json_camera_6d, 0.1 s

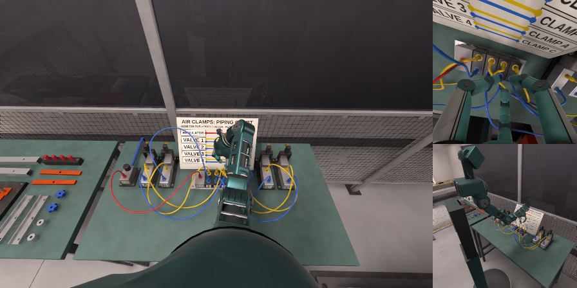R 40 85 829, 4 64 77, 97 17 -18, 22, tips 0 -20 153, 16 9 153, -17 10 153. Base. Head 13 51. Camera 869, 0 -63 -78
{"arm": {"position": [0.040, 0.085, 0.829], "rotation": [0.244, -0.751, 0.613, 0.969, 0.166, -0.182], "gripper": 0.022, "thumb": [0.000, -0.020, 0.153], "index": [0.016, 0.009, 0.153], "middle": [-0.017, 0.010, 0.153]}, "base": [0.000, 0.000, 0.000], "head": [0.225, 0.889]}

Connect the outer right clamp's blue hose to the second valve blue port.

{"arm": {"position": [0.040, 0.088, 0.834], "rotation": [0.244, -0.753, 0.611, 0.969, 0.167, -0.182], "gripper": 0.022, "thumb": [0.000, -0.019, 0.153], "index": [0.017, 0.009, 0.153], "middle": [-0.017, 0.010, 0.153]}, "base": [0.000, 0.000, 0.000], "head": [0.227, 0.889]}
